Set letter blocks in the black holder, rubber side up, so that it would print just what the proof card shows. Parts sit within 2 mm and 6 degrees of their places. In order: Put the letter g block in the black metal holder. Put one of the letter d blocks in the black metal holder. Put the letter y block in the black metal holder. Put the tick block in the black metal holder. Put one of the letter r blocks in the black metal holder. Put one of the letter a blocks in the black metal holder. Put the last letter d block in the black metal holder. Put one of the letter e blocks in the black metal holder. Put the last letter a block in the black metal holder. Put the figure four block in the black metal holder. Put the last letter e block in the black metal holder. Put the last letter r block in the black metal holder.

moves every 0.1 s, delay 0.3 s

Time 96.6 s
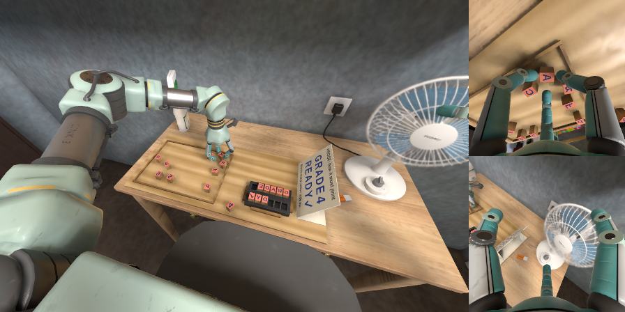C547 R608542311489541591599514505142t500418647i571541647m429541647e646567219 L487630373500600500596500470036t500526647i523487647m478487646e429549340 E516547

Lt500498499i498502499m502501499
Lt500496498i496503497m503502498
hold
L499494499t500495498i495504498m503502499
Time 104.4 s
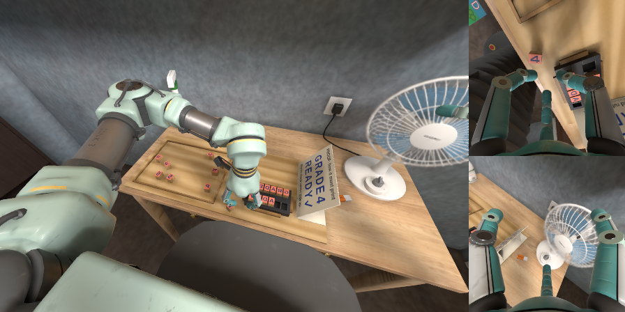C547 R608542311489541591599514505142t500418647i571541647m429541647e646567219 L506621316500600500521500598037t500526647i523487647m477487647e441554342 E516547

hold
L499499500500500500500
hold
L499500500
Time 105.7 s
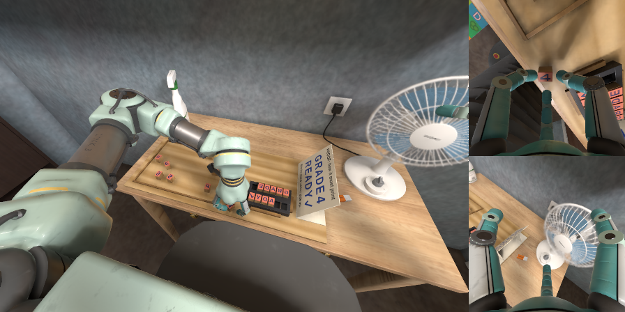C547 R608542311489541591599514505142t500418647i571541647m429541647e646567219 L502629316500600500526500597035t500525647i523487647m478487647e438559342 E516547

Lt500497498i496503498m504502498
Lt500497498
L499498499t500495498i494504497m504502498
L499494499i495504498
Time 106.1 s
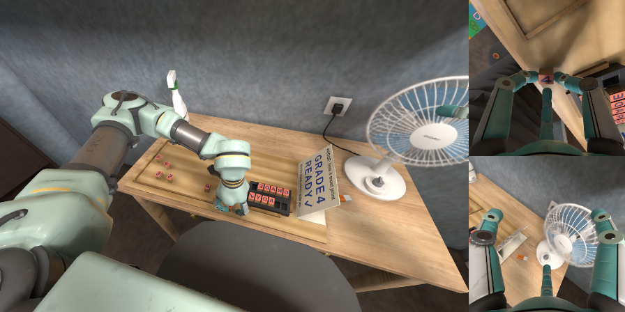C547 R608542311489541591599514505142t500418647i571541647m429541647e646567219 L502630316500600500526500597025t500520647i519489647m483490646e438560342 E516547

L499488499500501500500i496505498
L500479501500506500500
L501473503500513500500
L504476506500523500500
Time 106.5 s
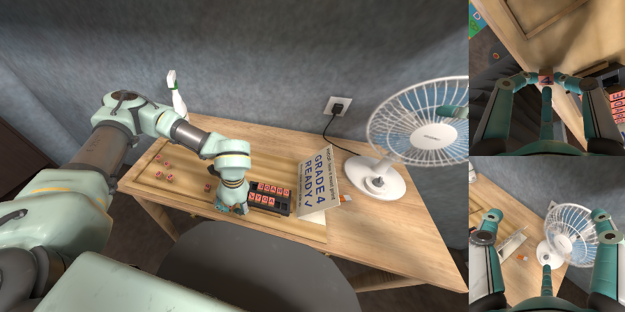C547 R608542311489541591599514505142t500418647i571541647m429541647e646567219 L502629316500600500526500597022t500519647i518488647m486492644e438559342 E516547

L506483508500532500500
L508490510500542500500
L510493512500549499500
L511494514500554499500
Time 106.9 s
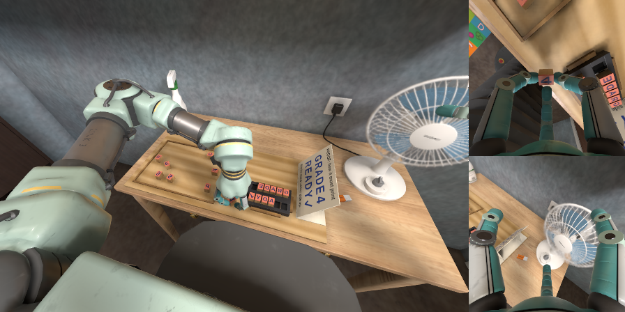C547 R608542311489541591599514505142t500418647i571541647m429541647e646567219 L503622317500600500547500588021t500519647i518488647m487492644e438552342 E516547

L511494515500555499500
L511495515501556500500
L511495514501556500500
L511496514501557500500
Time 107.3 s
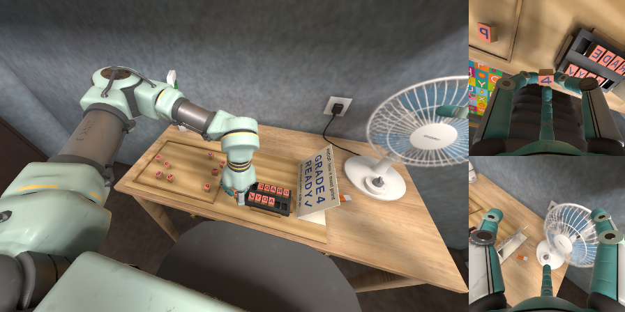C547 R608542311489541591599514505142t500418647i571541647m429541647e646567219 L507620322500600500588500547021t500519647i518488647m487492644e441545342 E516547

L511496514500556500500
L511497514500556499500i497507498
L511498514500556499500
L510498514500556499500
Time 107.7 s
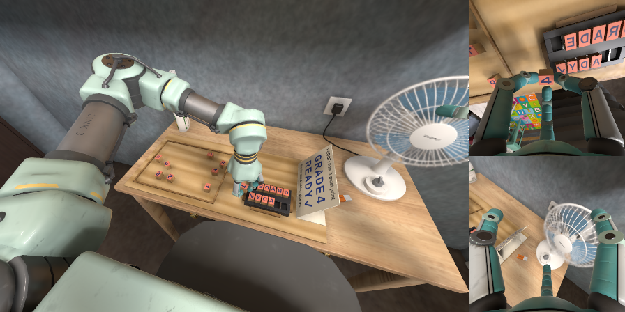C547 R608542311489541591599514505142t500418647i571541647m429541647e646567219 L511619327500600500598500483021t500519647i518488647m487492644e445540341 E516547

L510499514501556500500
L509499513501550500500
L508500511501543500500
L506501508500533500500
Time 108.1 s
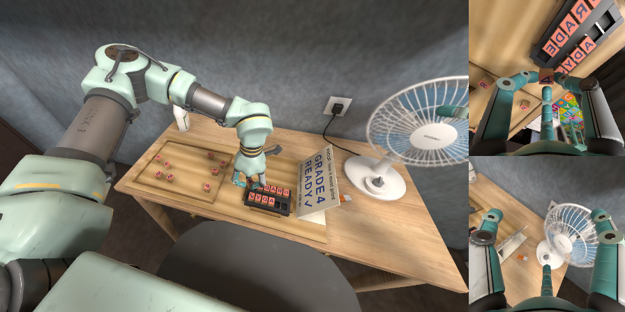C547 R608542311489541591599514505142t500418647i571541647m429541647e646567219 L515618332501600500567499426022t500520647i519489647m487492644e449536341 E516547

L504503505500525500500
L502508503500515500500
L500513501
L500514500
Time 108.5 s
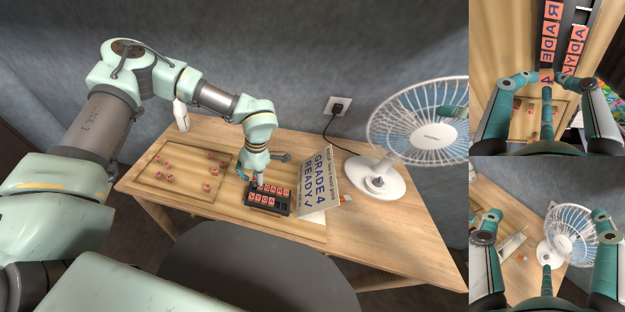C547 R608542311489541591599514505142t500418647i571541647m429541647e646567219 L518619336500600500529500404022t500520647i519489647m487492644e452535341 E516547

L499511499
L499506499
hold
hold
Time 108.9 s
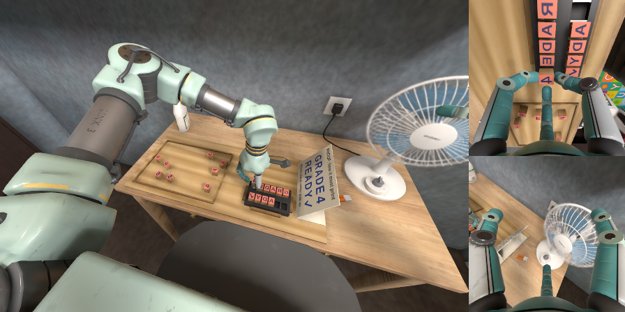C547 R608542311489541591599514505142t500418647i571541647m429541647e646567219 L518623336500600500523500403022t500520647i519489647m487492644e453538341 E516547

hold
L499500499
L500501498
L500503498
L500504499
L499504499
